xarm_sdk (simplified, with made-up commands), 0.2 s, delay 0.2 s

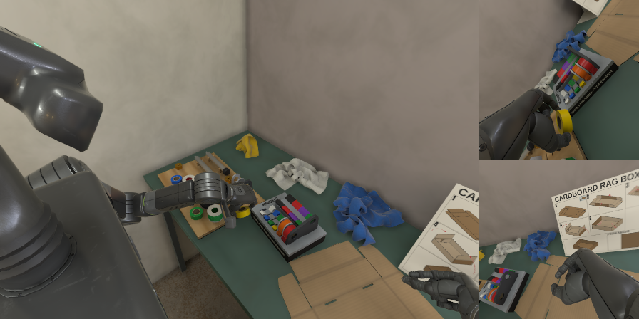R 520 -237 210, -5 78 -62, 95 -14 -26, 3, tips 15 33 124, 16 60 125, 6 44 74, -10 40 66, -21 39 60. L 406 210 116, 12 27 -96, -98 21 -6, 27, tips 15 -17 124, 15 -75 125, 6 -44 64, -10 -42 57, -22 -41 52. Base. Camera 71 -235 741, 48 64 -60, 79 -61 -3
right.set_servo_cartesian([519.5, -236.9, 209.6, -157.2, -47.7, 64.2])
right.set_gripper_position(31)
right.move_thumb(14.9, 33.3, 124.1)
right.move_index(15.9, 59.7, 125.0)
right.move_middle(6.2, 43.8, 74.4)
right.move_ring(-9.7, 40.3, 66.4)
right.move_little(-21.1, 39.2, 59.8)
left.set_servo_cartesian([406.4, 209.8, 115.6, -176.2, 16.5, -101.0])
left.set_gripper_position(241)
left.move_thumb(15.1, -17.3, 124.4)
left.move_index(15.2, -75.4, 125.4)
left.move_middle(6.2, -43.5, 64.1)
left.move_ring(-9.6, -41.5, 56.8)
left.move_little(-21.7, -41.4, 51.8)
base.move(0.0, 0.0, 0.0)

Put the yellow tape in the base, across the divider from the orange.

right.set_servo_cartesian([519.4, -236.9, 209.6, -157.1, -47.8, 64.1])
right.move_thumb(15.1, 32.6, 123.9)
right.move_index(15.9, 59.6, 124.8)
right.move_middle(6.2, 44.1, 74.3)
right.move_little(-20.6, 39.3, 59.2)
left.set_servo_cartesian([464.7, 165.9, 111.7, -171.7, -11.3, -103.0])
left.set_gripper_position(108)
left.move_thumb(16.0, -34.8, 121.4)
left.move_index(17.0, -58.3, 122.1)
left.move_middle(6.2, -44.6, 62.3)
left.move_ring(-10.2, -42.1, 56.2)
left.move_little(-21.5, -41.9, 51.3)
base.move(0.1, 0.0, 0.0)
